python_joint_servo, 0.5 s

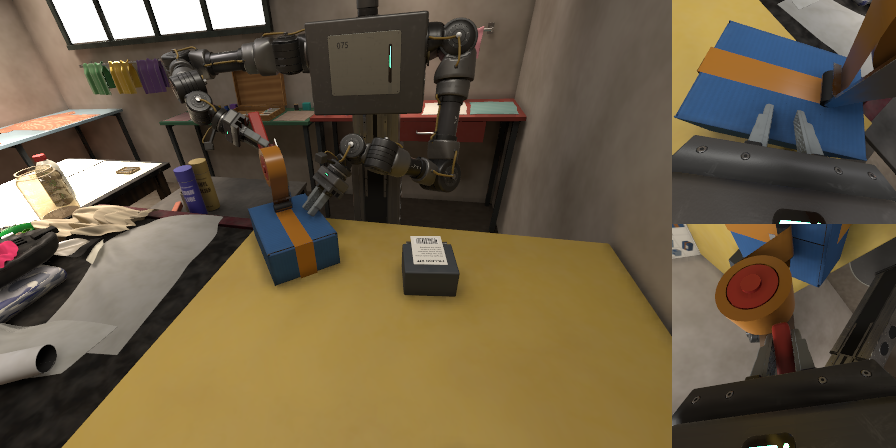R joints 84 84 -95 130 -38 31 1, 351 -265 1071, -1 84 -53, -56 -45 -70, 22. L joints 21 0 -45 111 -49 -70 55, 442 -113 920, 48 -56 -67, -76 -65 0, 30. Torso joints 795. Base. Camera 1167 187 1366, -80 -25 -54, -25 97 -8
right.servo_j([1.472, 1.458, -1.653, 2.270, -0.655, 0.549, 0.011])
right.gripper.move(0.022)
left.servo_j([0.373, 0.007, -0.788, 1.943, -0.860, -1.225, 0.960])
left.gripper.move(0.030)
torso.move(0.795)
base.move(0.000, 0.000, 0.000)

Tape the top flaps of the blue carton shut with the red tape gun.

right.servo_j([1.435, 1.529, -1.675, 2.277, -0.640, 0.577, -0.077])
right.gripper.move(0.000)
left.servo_j([0.374, 0.004, -0.791, 1.918, -0.862, -1.224, 0.958])
torso.move(0.794)
